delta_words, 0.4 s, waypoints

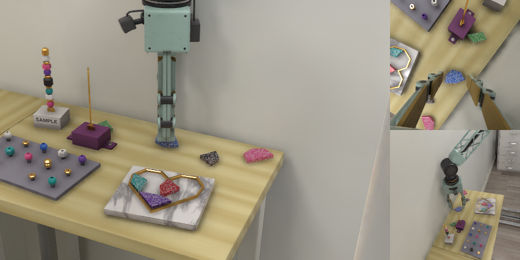R -42 513 996, 0 100 -1, -6 1 100, 70. Camera 560, 1 47 88, 100 -3 0

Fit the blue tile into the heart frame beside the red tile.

R down 15 away 1 tipaway 0
